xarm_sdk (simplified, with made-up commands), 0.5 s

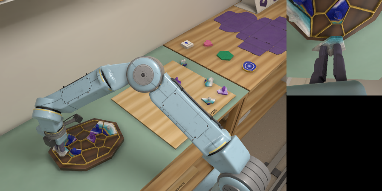R 593 288 92, 1 0 -100, -97 -26 -1, 12. Base. Camera -28 478 884, 53 -51 -68, -70 -72 0
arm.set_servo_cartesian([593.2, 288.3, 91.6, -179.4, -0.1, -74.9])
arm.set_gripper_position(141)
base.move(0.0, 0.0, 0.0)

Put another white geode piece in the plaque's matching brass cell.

arm.set_servo_cartesian([592.8, 287.5, 53.9, -179.8, 0.3, -74.9])
arm.set_gripper_position(83)
